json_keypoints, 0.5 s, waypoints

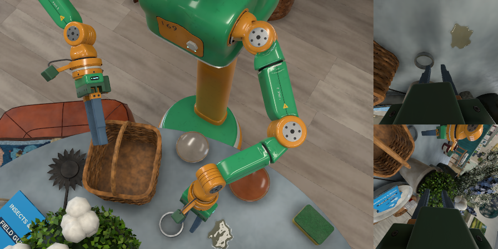R 458 6 330, 66 63 -41, -6 58 81, 31. L 473 243 76, 36 -3 -93, 12 99 1, 26. Camera 599 330 1122, -32 -21 -92, -55 84 -1
{"right": {"points": [378.8, -69.6, 378.9, 459.1, -8.5, 309.0, 456.2, 21.4, 350.7]}, "left": {"points": [430.1, 247.3, 188.1, 475.5, 266.2, 76.3, 469.9, 220.6, 75.7]}}

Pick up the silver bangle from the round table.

{"right": {"points": [307.1, -24.3, 373.7, 346.1, 10.0, 262.5, 368.9, 44.5, 293.0]}, "left": {"points": [430.4, 247.2, 188.1, 475.9, 266.1, 76.2, 470.2, 220.5, 75.7]}}
